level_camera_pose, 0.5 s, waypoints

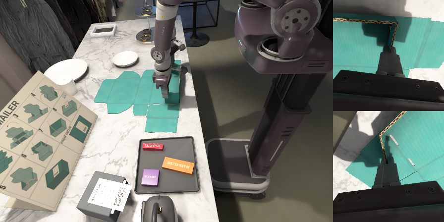R -24 603 914, 1 100 0, -57 0 -82, 2. L -54 605 673, 0 100 0, -21 0 -98, 2. Base. Camera 663, -6 73 69, 100 8 0
R494651478501600500443500418002 L486651418500600500479500402002 B500500500

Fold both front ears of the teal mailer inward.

R491651472500600500482500402000 L489651424500600501441500420000
